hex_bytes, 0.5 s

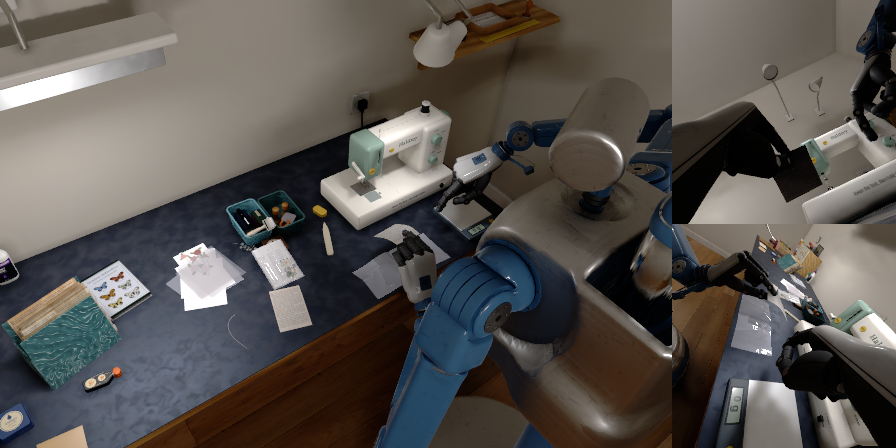R 450 1222 1342, -6 100 0, -98 -5 -18, 0, tips 46 110 134, 41 156 172, 8 57 91, -14 53 84, -31 54 77. L 243 1206 1159, -35 3 93, 2 100 -3, 0, tips 22 -60 178, 23 -80 179, 9 -64 89, -15 -61 79, -31 -60 72. Camera 1328, 2 70 71, 100 -3 0

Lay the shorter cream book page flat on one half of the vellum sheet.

800801800800800800FFF800800800800800800800800800800800800800800800BA193A8DB7788027F9FFF800800800800800800800800800800800800800800800
